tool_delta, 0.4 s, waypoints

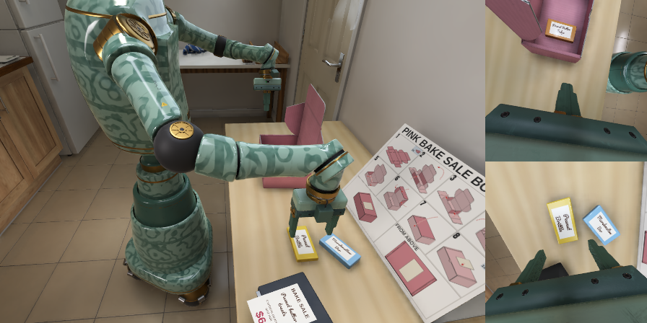R 175 502 427, -1 100 0, 100 1 10, 82. L 107 442 1030, 1 93 -37, -100 0 -2, 0. Base. Camera 603, 1 57 82, 100 -1 0

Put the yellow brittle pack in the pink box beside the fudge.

R530502556500500499500 L500500500 B500500500
